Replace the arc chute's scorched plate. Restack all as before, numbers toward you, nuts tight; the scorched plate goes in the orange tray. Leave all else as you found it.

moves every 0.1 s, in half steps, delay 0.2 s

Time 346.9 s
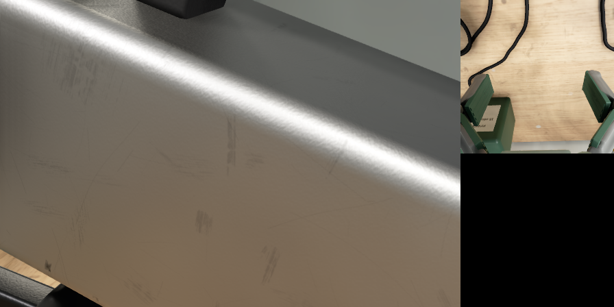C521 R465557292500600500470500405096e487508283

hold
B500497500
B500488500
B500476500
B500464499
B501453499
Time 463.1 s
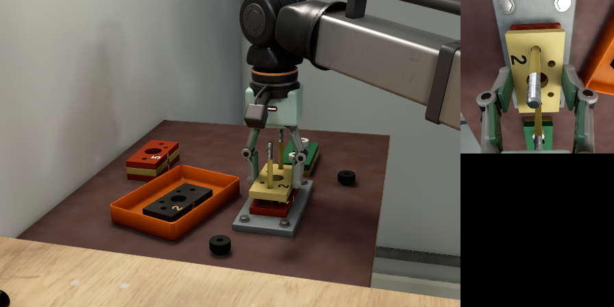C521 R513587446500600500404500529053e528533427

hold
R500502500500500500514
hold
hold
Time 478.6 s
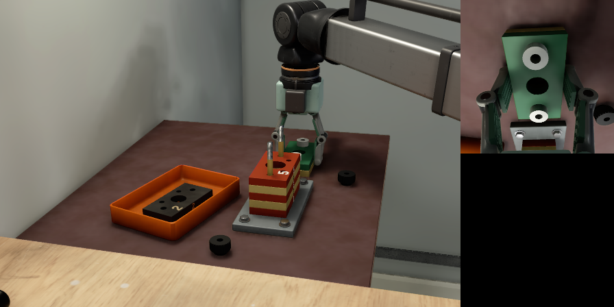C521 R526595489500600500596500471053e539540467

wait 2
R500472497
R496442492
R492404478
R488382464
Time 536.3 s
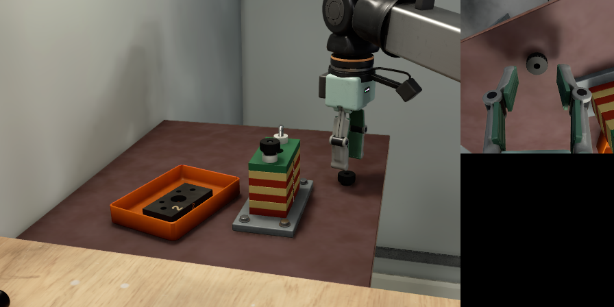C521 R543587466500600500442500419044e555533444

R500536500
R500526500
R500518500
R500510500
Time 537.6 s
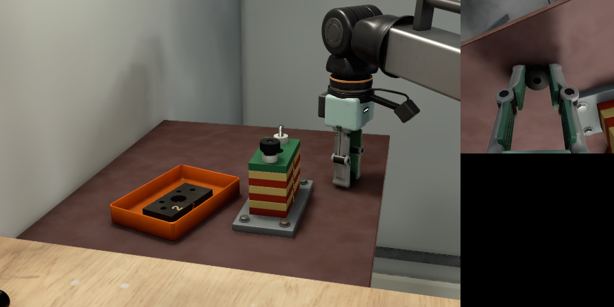C521 R543594466500600500442500419025e555540444

hold
R497476500500492500500
R496452499500478500500
R488430495500450500500
R481422492500422500500
R475420489500396500500
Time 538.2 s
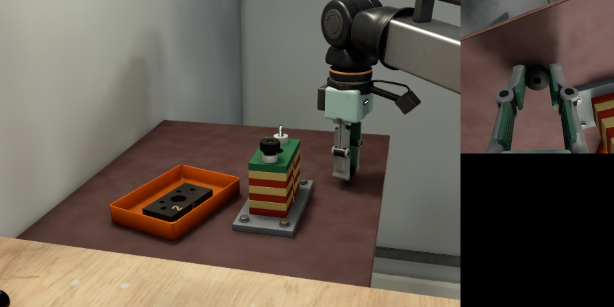C521 R543590466500600500447500415025e554537444

R471422488500380500500
R468424489500372500500
R468426489500368500500
R468426489500366500500
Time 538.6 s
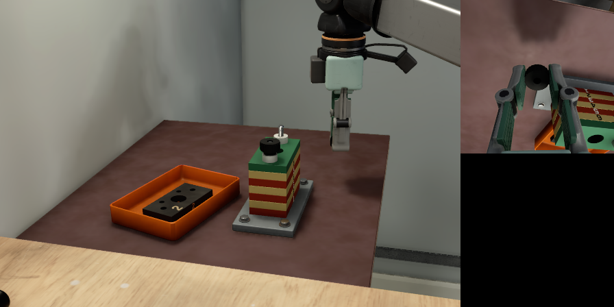C521 R538577464500600500502500400025e551526443

R466428487500366500500
R462434484500366500500
R456444481500366500500
R446460478500366500500
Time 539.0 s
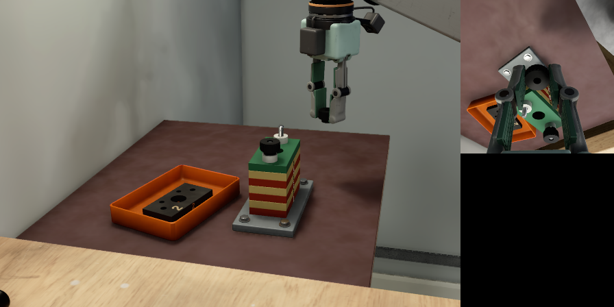C521 R533565462500600500569500428025e546515442

R435478474500366500500
R432494475500372500500
R435508474500382500500
R449524480500408500500
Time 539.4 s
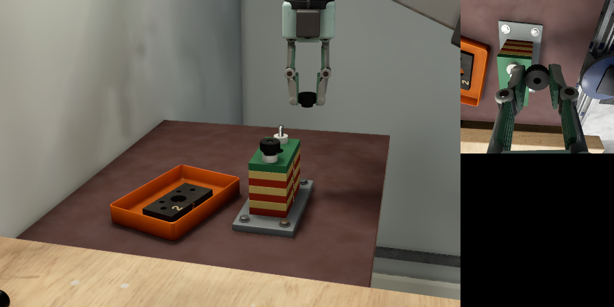C521 R524559459500600500600500494025e539509439

R465534486500438500500
R480530493499466502500
hold
hold
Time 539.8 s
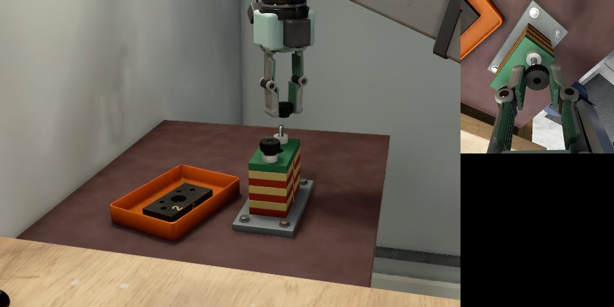C521 R516563456500600501591500542025e531511436

R500500500500498500500
hold
hold
hold
R500502500
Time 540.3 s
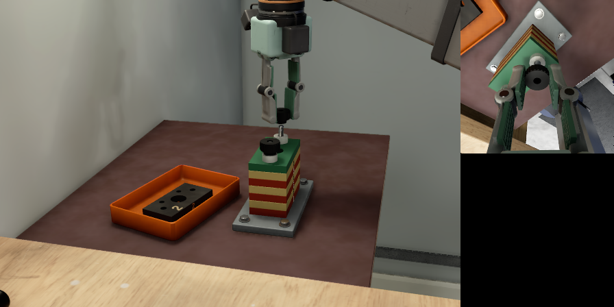C521 R515564456500600500589500546025e530513436

R500504500
R500508500
R500508500
R500508500
R500508500
hold
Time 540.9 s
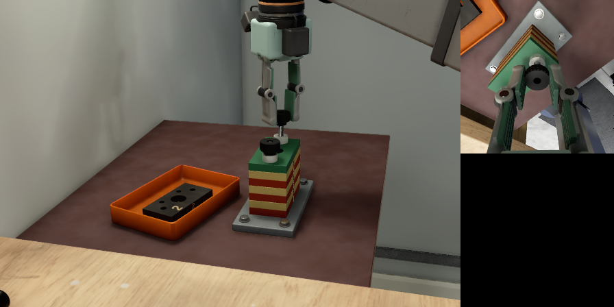C521 R515565455500600500589500546025e530514436

hold
hold
hold
R500508500
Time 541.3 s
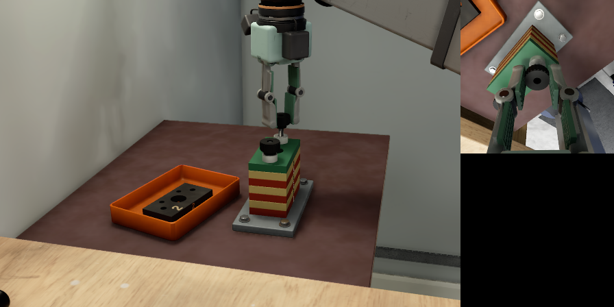C521 R515566455500600500589500546025e530515436

R500512500
R500514500
R500512500500506500500
R500508500500538500500
R500504500500576500500
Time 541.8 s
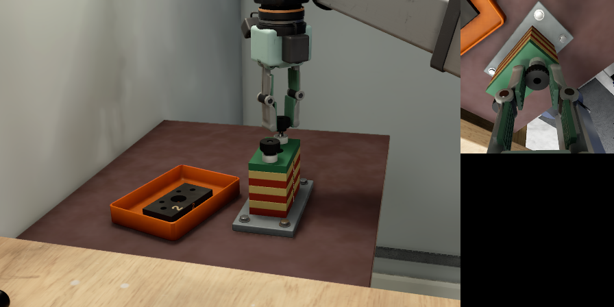C521 R515567456500600500589500546025e530516436

R500500500500612500500
R500500500500634500500
R500500500500644500500
R500500500500648500500
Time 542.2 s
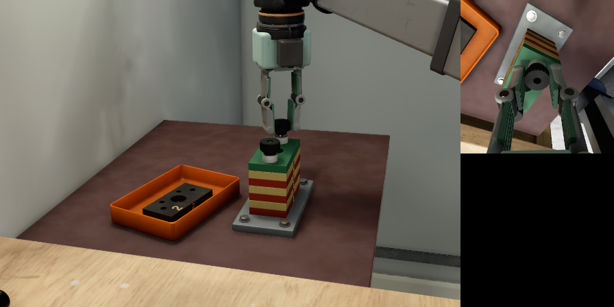C521 R516568456500600500599500515025e530517436

R500500500500648500500
R500500500500648500500
R500500500500650500500
R500500500500650500500
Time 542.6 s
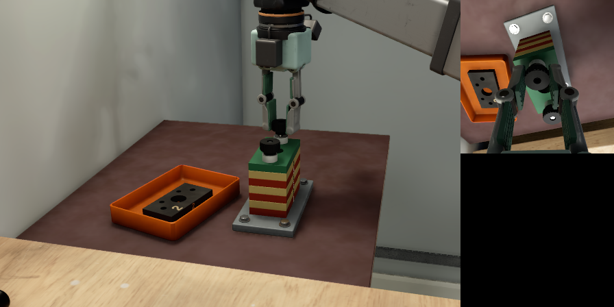C521 R516568456500600500579500439025e530517436

R500500500500650500500
R499500502500650500500
R499500502500650500500
R499500502502650501500
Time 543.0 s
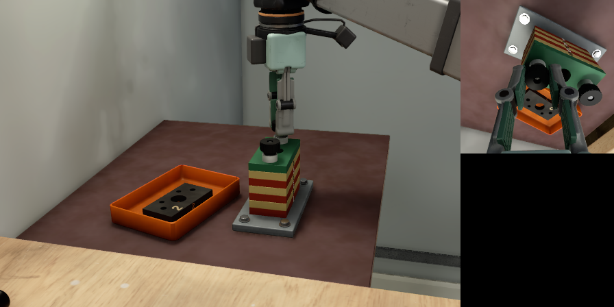C521 R516568456500600500507500400025e530517436

R499500502502650501500
R499498502500650500500
R499498502500650500500
R499500502500648500500
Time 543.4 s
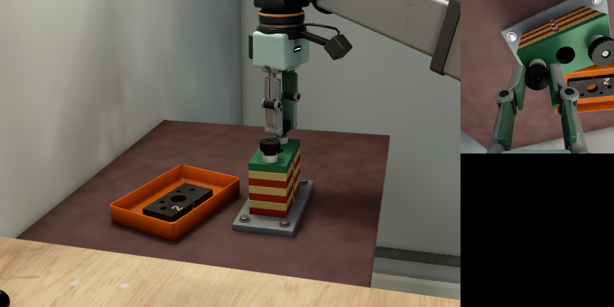C521 R516568455500600500431500428025e530517436

R499498502500648500500
R499498502500650500500
R499498502500650500500
R499498502501650498500
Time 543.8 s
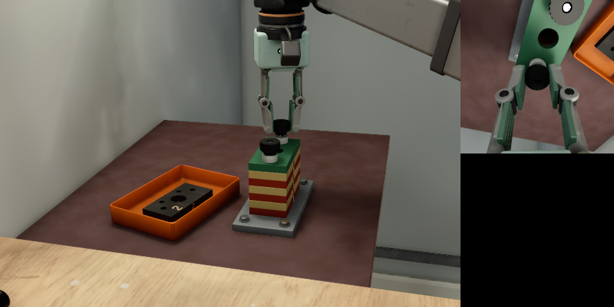C521 R516568455500600500400500502025e530517436

R499498502501650498500
R500498500500648500500
R500498500500642500500
R500498500500628500510
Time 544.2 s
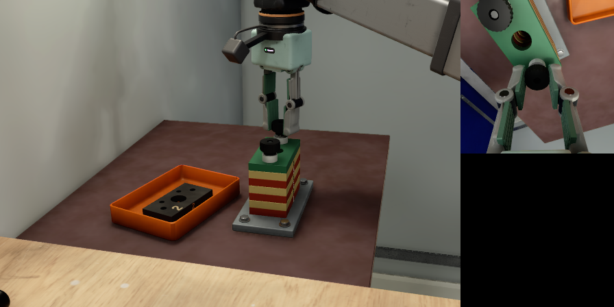C521 R515568455500600500435500576025e530517436

R500498500500590500508
hold
hold
R500502500500500500500
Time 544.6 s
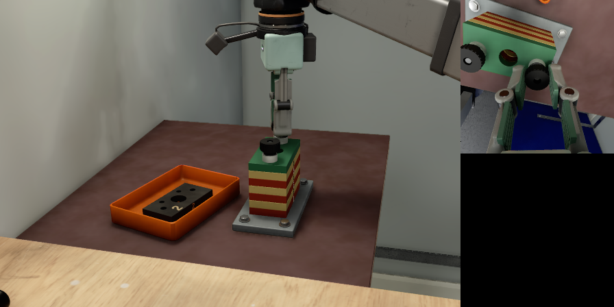C521 R515568456500600500501500600027e530517436

R500502500500464500500
R500500500500424500500
R500500500500388500500
R500500500500366500500
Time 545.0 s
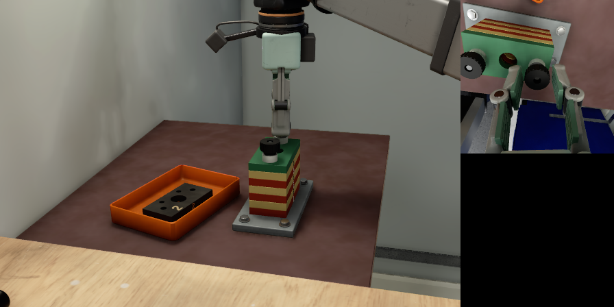C521 R515568456500600500504500600033e530517436

R500500500500356500500
R500500500500352500500
R500500500500352500500
R500500500500350500500
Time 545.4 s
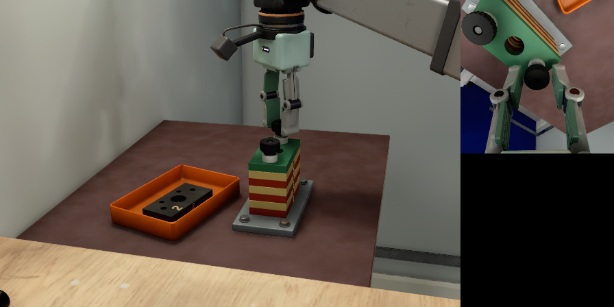C521 R515568456500600500441500581033e530517436

R500500500500350500500
R500500500500350500500
R500500500500352500500
R500500500500352500500
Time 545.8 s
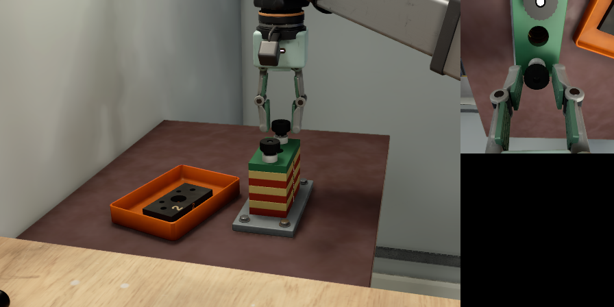C521 R515568456500600500401500510033e530517436

R500500500500350500500
R500500500500350500500
R500500500500350500500
R500500500500350500500
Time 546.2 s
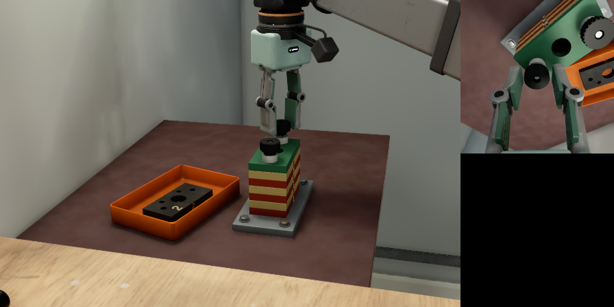C521 R515568455500600500425500433033e530517436

R500500500500350500500
R500500500502350501500
R500500500502352501500
R500500500500352500500
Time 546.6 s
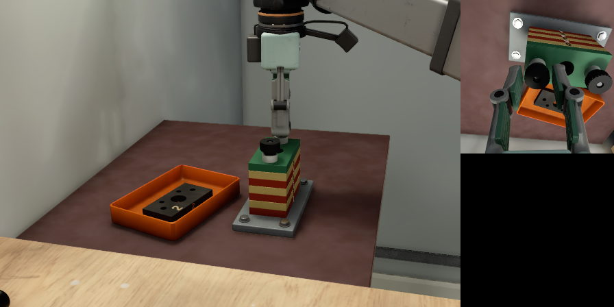C521 R515568455500600500500500400033e530517436

R500500500500352500500
R500500500500350500500
R500500500500350500500
R500500500500352500500
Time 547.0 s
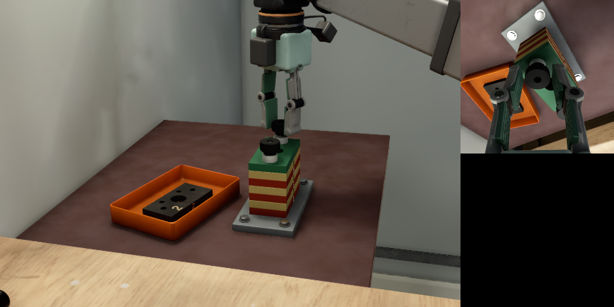C521 R515568456500600500574500433033e530517436

R500500500500358500500
R501500498500372500500
R501500498500410500500
hold
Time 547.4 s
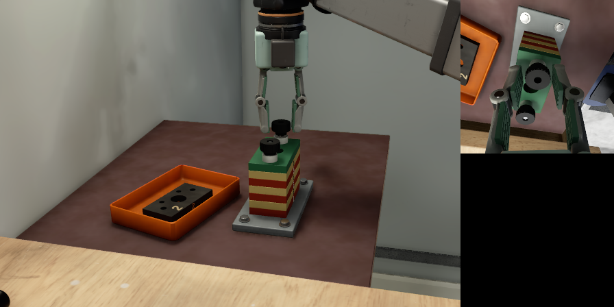C521 R515568456500600500600500509033e530517436

hold
R500500500500494500485
hold
hold
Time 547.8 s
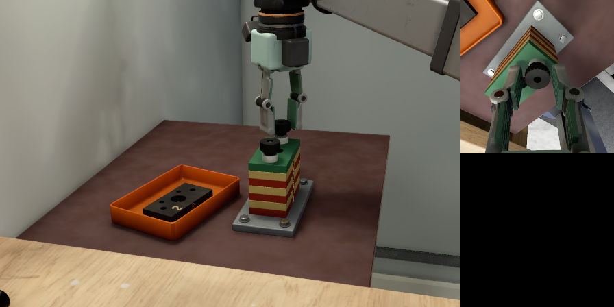C521 R516568455500600500589500546033e530517436

hold
hold
hold
R499500502500538500500
R499500502500578500500
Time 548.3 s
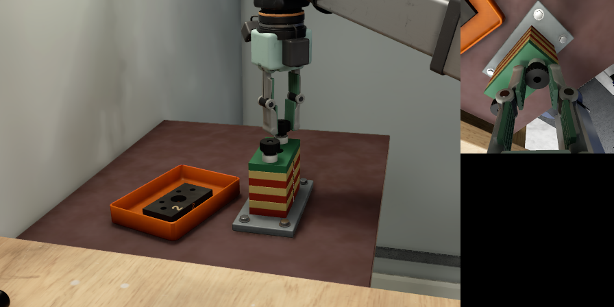C521 R516568455500600500588500547024e530517436

R499500502500616500500
R500500500500634500500
R500500500500644500500
R500500500500648500500
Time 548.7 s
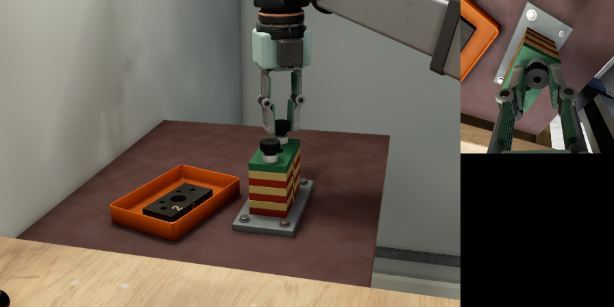C521 R516568455500600500599500515024e530517436

R500500500500650500500
R500500500500650500500
R500500500500650500500
R500500500500650500500
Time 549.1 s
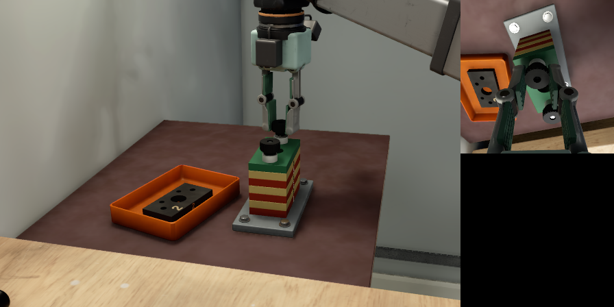C521 R515568455500600500579500439024e530517436

R500500500500650500500
R500500500500650500500
R501500498500650500500
R501500498500648500500
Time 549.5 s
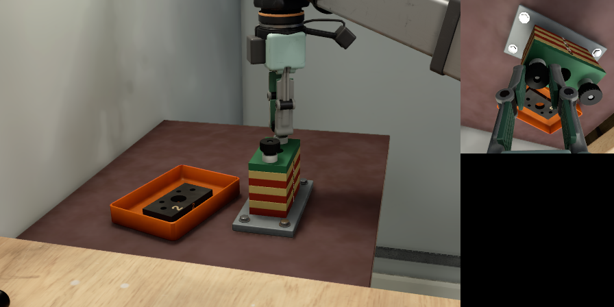C521 R515568455500600500507500400024e530517436

R501500498500648500500
R501500498500650500500
R501500498498650499500
R501500498498650499500
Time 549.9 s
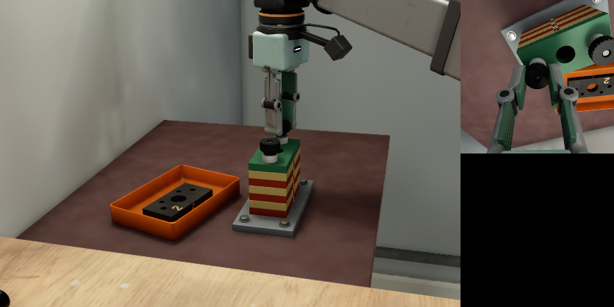C521 R515568456500600500431500427024e530517436

R501500498500650500500
R501500498500650500500
R500500497500650500500
R498500499500650500500
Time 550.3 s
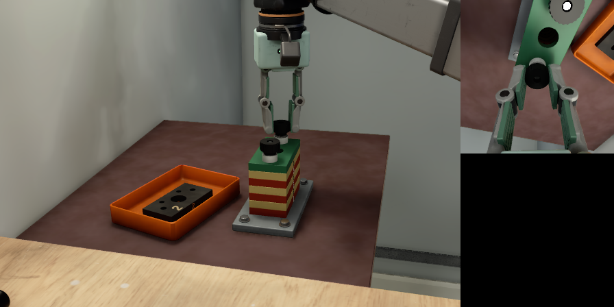C521 R516568456500600500400500503024e530517436

R498500499500648500500
R498500499500648500500
R498500499500642500500
R498500499500628500510
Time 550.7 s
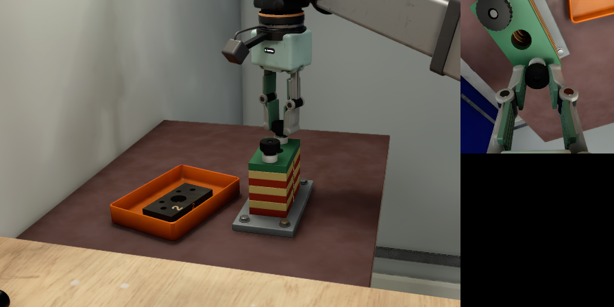C521 R516568456500600500428500569024e530517436

R498500499502588501509
R498500499502548501500
hold
R502500501500500500500
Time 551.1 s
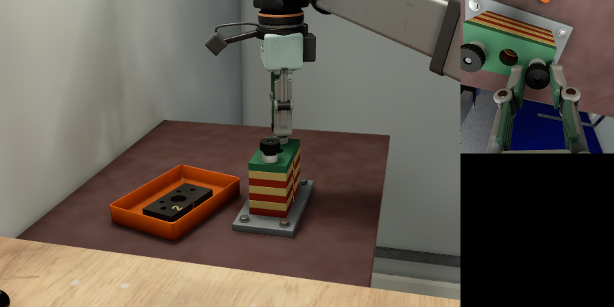C521 R515569455500600500501500600034e530517436

R500500500500464500500
R500500500500424500500
R500500500500388500500
R500500500500366500500
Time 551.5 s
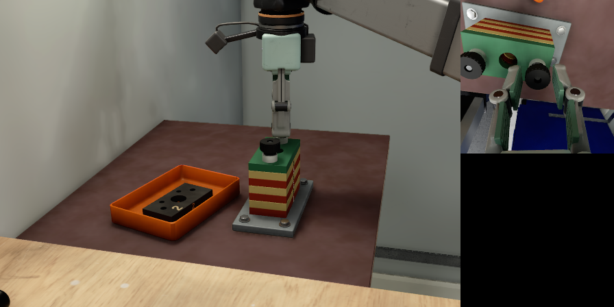C521 R516569455500600500504500600034e530517436

R500500500498356499500
R500500500498352499500
R500500500500352500500
R500500500500352500500
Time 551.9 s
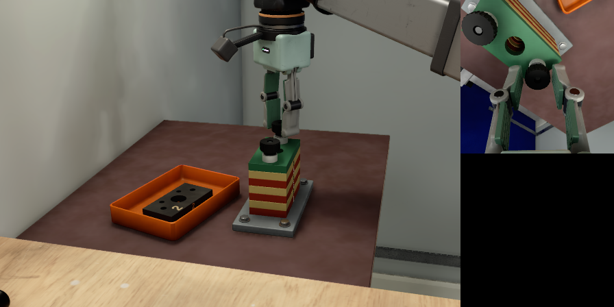C521 R516569455500600500441500581033e530517436

R500500500500352500500
R500500500500350500500
R500500500500350500500
R500500500500350500500
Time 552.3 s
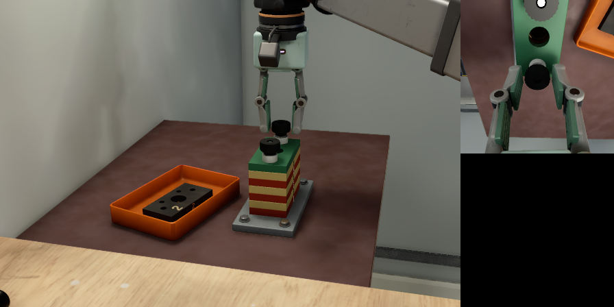C521 R516569455500600500401500511033e530517436

R500500500500350500500
R500500500500350500500
R500500500500350500500
R500500500500352500500
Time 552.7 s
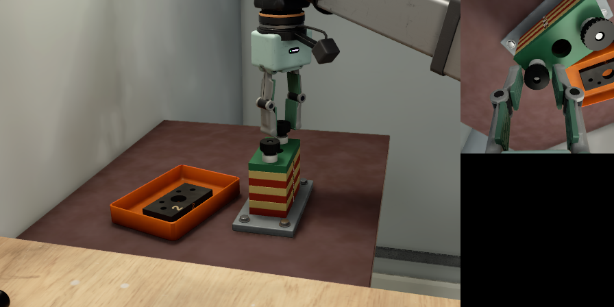C521 R516569455500600500426500433033e530517436

R500500500500352500500
R500500500500352500500
R500500500500350500500
R500500500500350500500
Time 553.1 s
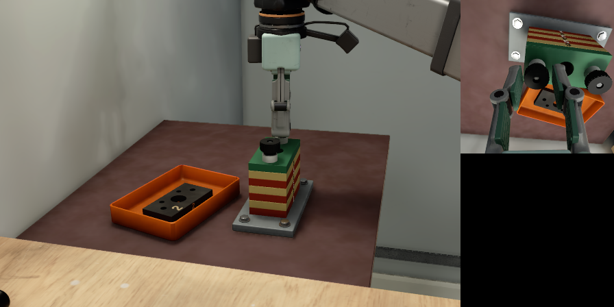C521 R516568455500600500499500400033e530517436

R500500500500350500500
R500500500500350500500
R500500500502350501500
R500500500502352501500
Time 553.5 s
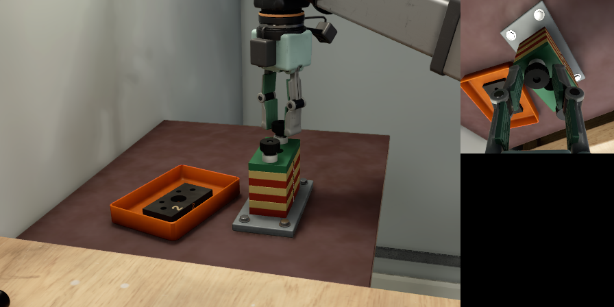C521 R516568455500600500574500433033e530517436

R500500500500360500500
R500500500500374500500
R500500500500410500500
hold
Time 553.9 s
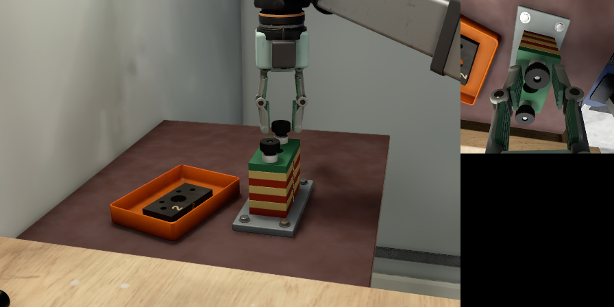C521 R516568455500600500600500509033e530517436

hold
R500500500500494500485
hold
hold
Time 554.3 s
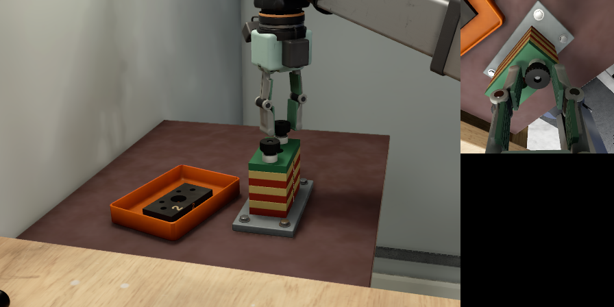C521 R516569455500600500589500545033e530517436

hold
hold
R500500500500500500492
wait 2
R500500500500538500500
